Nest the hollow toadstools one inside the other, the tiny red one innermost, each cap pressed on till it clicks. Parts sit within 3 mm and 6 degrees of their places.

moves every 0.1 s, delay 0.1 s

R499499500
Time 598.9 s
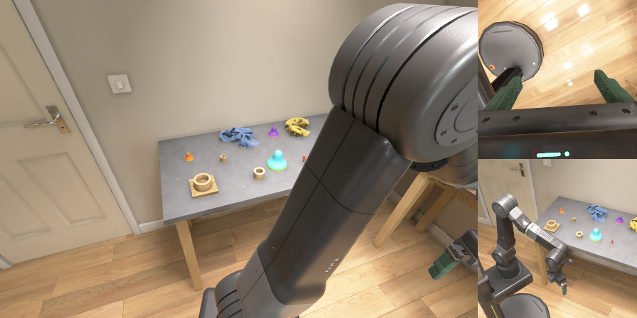C538 R616620301500600500600500491110e535517295

B503499500
B511498500
B523496500
B535494499
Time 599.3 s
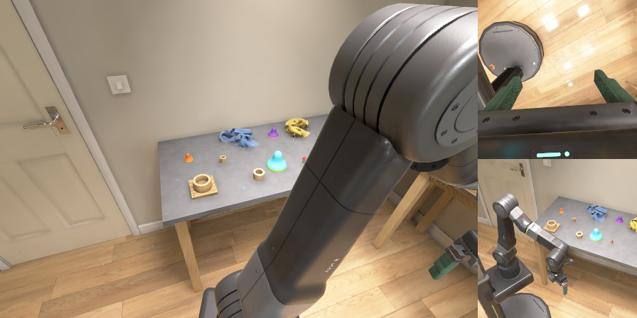C538 R617620302500600500600500491110e535517294

B545492499
B552491499
R499500501 B558489499
B563488499
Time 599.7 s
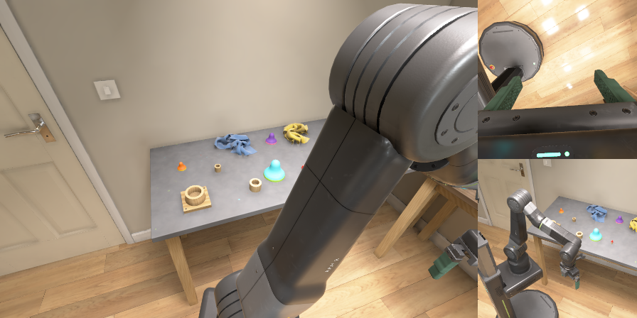C538 R617620302500600500600500491110e535517292

B565488499
B565489499
B563489499
B558489499
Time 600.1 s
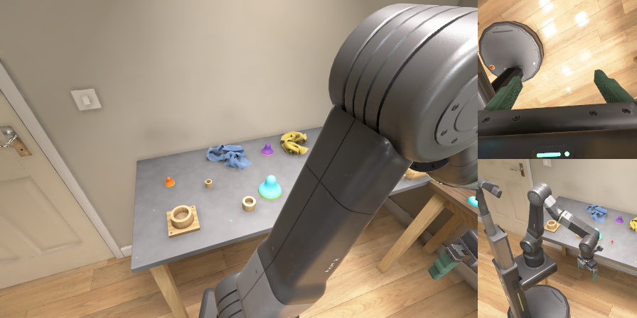C538 R616620301500600500600500491110e535517291

B552490499
B544492499
B535494500
B524496500
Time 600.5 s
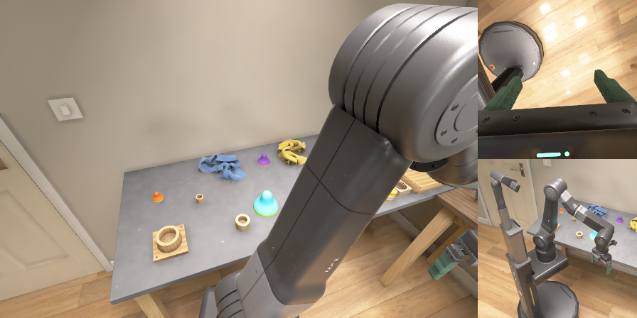C538 R616620301500600500600500491110e535517292

B512498500
hold
hold
hold
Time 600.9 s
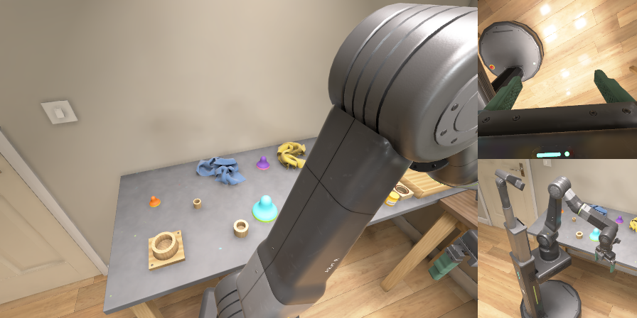C538 R616620301500600500600500491110e535517295

hold
R492502505
R483505509
R471509516
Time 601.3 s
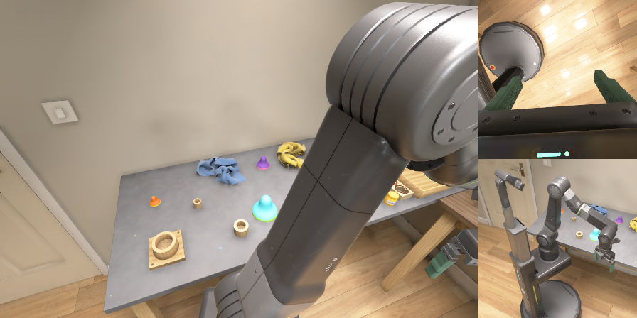C538 R614621303500600500600500491110e535516295

R462513522500500500494
R457515525
R456515526500500500487
R455515526
